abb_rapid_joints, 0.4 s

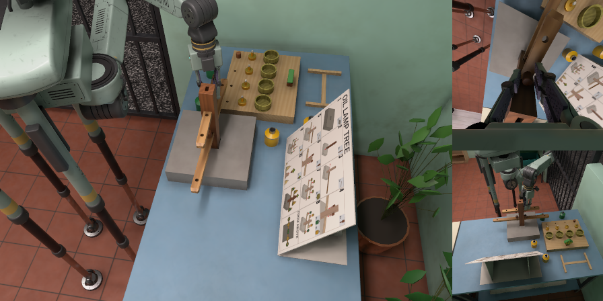R joints -82 111 60 132 50 89 -150, 520 5 258, 1 -14 -99, 100 5 0, 26. Torso joints 618. Base. Camera 454 -759 1033, 8 57 -82, 98 -18 -4
MoveAbsJ [-82.5,111.2,60.2,131.6,50.3,88.9,-149.6], vmax, fine, tool0;
g_MoveTo 26.3;
Set_torso [617.6];
Set_base [0.0,0.0,0.0];

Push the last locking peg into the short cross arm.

MoveAbsJ [-82.7,111.5,59.4,130.8,49.6,89.7,-149.1], vmax, fine, tool0;
g_MoveTo 28.1;
Set_base [0.0,0.2,0.0];
